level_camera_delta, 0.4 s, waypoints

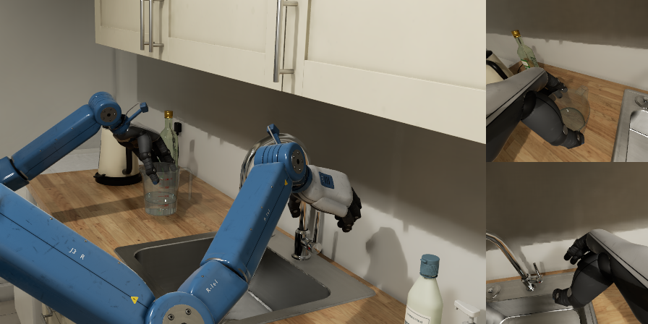R 195 464 1355, -4 75 67, 99 -6 13, 80, tips 21 16 176, 30 117 178, 6 117 178, -18 118 172, -39 121 155. L -232 515 1806, 43 89 -11, -24 -1 -97, 113, tips 22 -4 177, 29 -142 179, 5 -133 178, -18 -133 173, -39 -135 152. Camera 1589, 1 25 97, 100 -4 0

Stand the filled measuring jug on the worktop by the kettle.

R500500498500500500501t500500500i500500500m500500500r500500500l500500500 L489527513501498501485t500479500i500507502m501510500r500500500
